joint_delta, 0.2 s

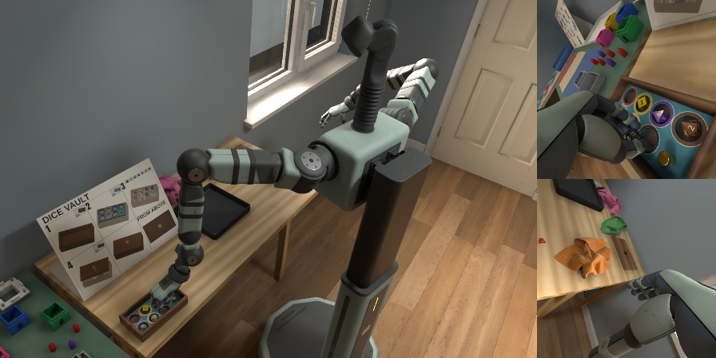R joints 156 68 -9 101 14 -26 -100, 438 -406 213, 0 2 -100, 73 68 2, 81, tips 13 -10 103, 18 89 104, 3 90 105, -11 90 102. L joints 114 56 -24 105 13 36 28, 231 593 49, 0 0 -100, -14 -99 0, 13, tips 12 -24 105, 20 -47 105, 5 -52 106, -8 -36 48. Torso joints 828. Base. Camera -529 970 1194, 55 -57 -62, -67 -73 8

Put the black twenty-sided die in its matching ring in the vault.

L489501516495508500504487t499493498i500501499m500507497r500500500 B500500500
